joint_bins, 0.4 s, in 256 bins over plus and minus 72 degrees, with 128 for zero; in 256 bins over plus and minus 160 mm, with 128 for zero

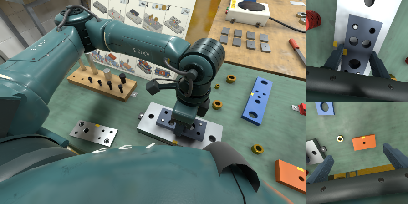R joints 108 66 -85 124 -71 104 -119, 347 -261 180, 0 0 -100, 0 -100 0, 110. L joints 86 24 -86 123 -92 94 11, 314 38 56, 1 1 -100, 100 2 1, 56. Torso joints 338. Base. Head 24 52. Camera 98 31 409, 56 25 -79, 41 -91 0

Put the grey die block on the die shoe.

128 128 128 128 128 128 128 255 126 128 126 128 125 127 128 106 128 128 128 128 128 128
